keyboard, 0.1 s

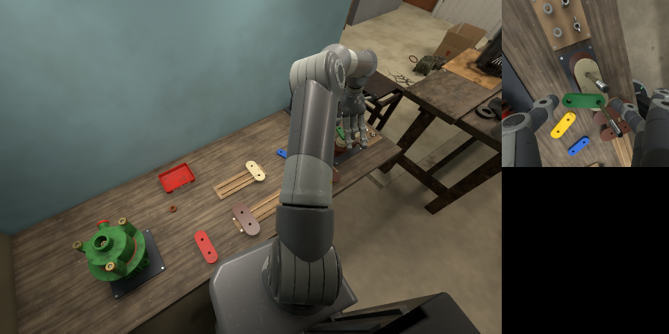R 394 726 703, 8 99 -13, 17 -15 -98, 94, tips 0 -60 176, 30 119 162, 0 57 178, -30 119 162. Base. Head -23 55. Camera 853, 0 82 57, 100 0 0

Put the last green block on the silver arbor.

> f3 x1
